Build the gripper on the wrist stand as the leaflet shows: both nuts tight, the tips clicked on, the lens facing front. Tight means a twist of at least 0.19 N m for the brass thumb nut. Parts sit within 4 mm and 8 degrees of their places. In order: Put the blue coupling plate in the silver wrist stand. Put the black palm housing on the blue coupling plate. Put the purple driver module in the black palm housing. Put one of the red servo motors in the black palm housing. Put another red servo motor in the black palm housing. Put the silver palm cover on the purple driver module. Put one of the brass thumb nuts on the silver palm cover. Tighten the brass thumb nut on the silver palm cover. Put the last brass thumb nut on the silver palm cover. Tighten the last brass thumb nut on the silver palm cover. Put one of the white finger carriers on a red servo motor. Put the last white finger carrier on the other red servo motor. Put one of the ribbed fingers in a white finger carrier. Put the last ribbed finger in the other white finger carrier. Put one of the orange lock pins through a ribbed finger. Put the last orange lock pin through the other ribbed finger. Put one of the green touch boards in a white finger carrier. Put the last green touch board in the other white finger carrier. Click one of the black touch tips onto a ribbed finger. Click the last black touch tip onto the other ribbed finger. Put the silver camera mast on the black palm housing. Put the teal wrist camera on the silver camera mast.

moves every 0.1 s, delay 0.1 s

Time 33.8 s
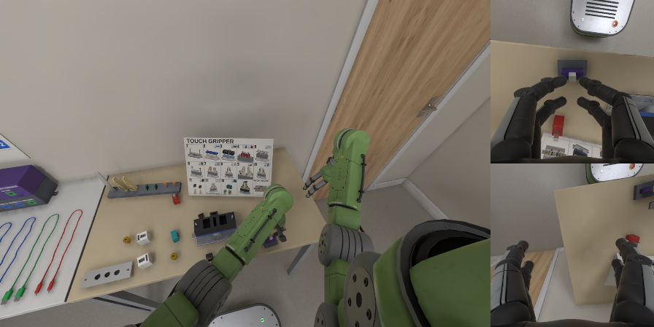C548 R582655355500600500401500489126t518426647i518574647m482574647r482426647e558612283 L528689325500600500404500471018t518517646i518483646m482483646r482517646e479622265

L499506499t500497501i500503501m500502501r500497501
L499502499t500501502i500498502m500500502r500499502
Lt500504502i500495502m500499503r500501503
Lt500503500m500503501r500497501
Lm500505500r500495500
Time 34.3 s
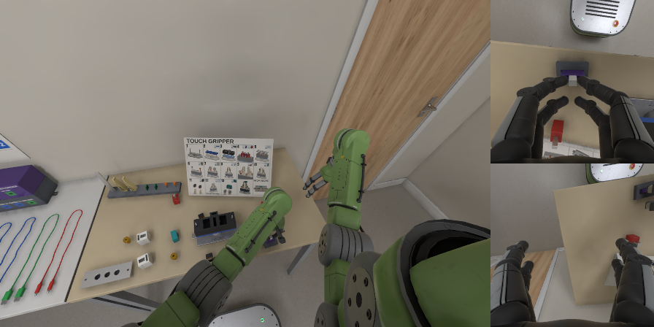C548 R582655355500600500401500489126t518426647i518574647m482574647r482426647e558612283 L527692325500600500404500471015t518516647i518485647m482487647r482511647e479623265

Lm500505500r500494500
Lm500505500r500495500
Lt500498500i500503499m500502499r500497499
Lt500489496i500516494m500514493r500486492
Lt500498500i500502500m500503499r500498499
